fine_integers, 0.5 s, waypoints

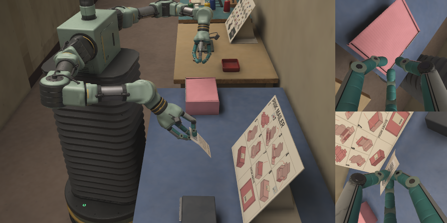R 561 -433 213, 65 12 -75, -74 -14 -66, 0, tips 0 -13 145, 4 -1 147, -7 0 147. L 487 251 186, 1 -58 -82, 2 -82 58, 19, tips 0 17 147, 15 -8 147, -15 -9 147. Base. Camera 745 -1447 980, -21 81 -54, 97 23 -4
56076,-43277,21291,-19432,16112,-6078,0,0,-1301,14498,386,-123,14705,-672,5,14651,48712,25086,18564,25270,306,38,1853,0,1750,14661,1483,-820,14673,-1499,-875,14685,0,0,0

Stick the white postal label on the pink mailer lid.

55198,-29520,21264,-19778,16294,-5700,491,0,-601,14169,-1307,-755,13649,904,-517,13715,48733,25107,18577,25271,310,33,1864,0,1710,14678,1517,-829,14687,-1486,-873,14688,-13,-2,-2
